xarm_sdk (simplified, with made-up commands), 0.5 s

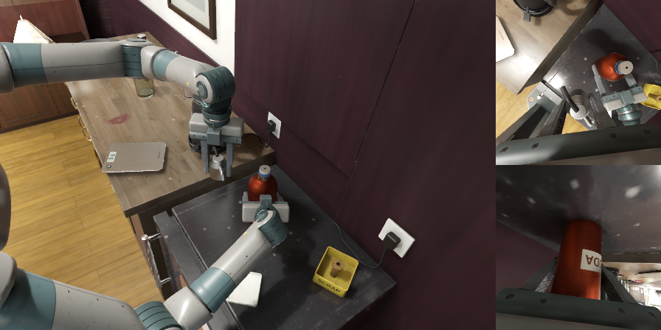R 728 -12 90, 40 76 -51, -88 47 0, 90. L 587 7 254, 0 0 -100, 80 -60 0, 49. Base. Camera 327 -573 855, 38 63 -68, 87 -49 4
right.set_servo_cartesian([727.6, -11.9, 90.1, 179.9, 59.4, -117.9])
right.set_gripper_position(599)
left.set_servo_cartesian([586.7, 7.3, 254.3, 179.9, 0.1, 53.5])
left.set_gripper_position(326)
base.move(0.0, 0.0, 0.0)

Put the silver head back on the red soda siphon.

right.set_servo_cartesian([727.6, -12.1, 89.8, 179.9, 59.4, -117.8])
right.set_gripper_position(531)
left.set_servo_cartesian([665.6, -8.7, 288.9, 180.1, 0.1, 76.5])
left.set_gripper_position(259)
base.move(-0.1, 0.0, 0.0)
